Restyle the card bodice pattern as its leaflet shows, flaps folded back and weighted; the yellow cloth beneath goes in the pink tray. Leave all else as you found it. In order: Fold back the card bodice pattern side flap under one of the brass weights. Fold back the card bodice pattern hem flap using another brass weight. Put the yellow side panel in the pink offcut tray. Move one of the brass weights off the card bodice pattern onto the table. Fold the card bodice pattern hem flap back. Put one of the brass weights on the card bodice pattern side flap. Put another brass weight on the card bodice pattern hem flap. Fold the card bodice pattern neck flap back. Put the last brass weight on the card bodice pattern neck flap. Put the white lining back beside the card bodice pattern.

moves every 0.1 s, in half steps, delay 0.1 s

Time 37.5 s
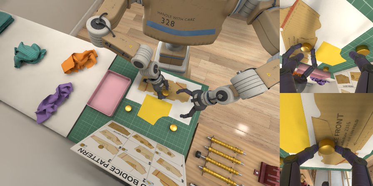C569 R524678317539591484537500593036t500474646i500526646e453599357 L540665295449586509509516402099t500559646i500443647e621604317

R497484502t500493500i500507500 L492498464492498506500t500494500i500512500
R493466504501502502500t500498500i500503500 L494500466492498503500t500493500i500511500
R487448509503508505500 L492498464491498504500t500492500i500510500
R476442514507512507500 L492498464492498506500t500492500i500505500
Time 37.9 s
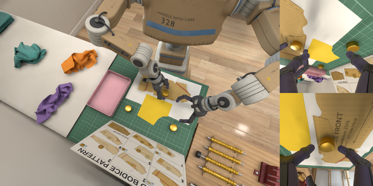C569 R523675317539591484537500593053t500465646i500534646e452597357 L538666288447585505510512401081t500552646i500455647e619604317

R454456524508514509500 L494500463492498506500t500492500i500503500
R432476532510516510500 L492500464492498506500t500492500
R419490538510518510500 L494502466492496506500t500499500i500509499
R418494539510518510500 L492506467493496504500t500497500i500501500
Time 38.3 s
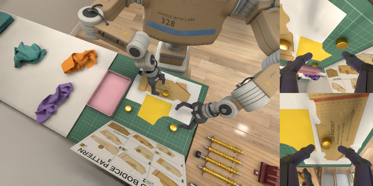C569 R512667322531594486548498588052t500465646i500534646e445590362 L537666278443582499510506401064t500541646i500460647e616604317

R416494540511518512500 L493508468493498504500t500494499i500509499
R418496539511518512500e463482530 L495508472493498504500t500498500i500497500
R420502539511516512500e463488530 L497510478493498504500i500497500
R425506539510516510500e464496529 L498510482495498503500
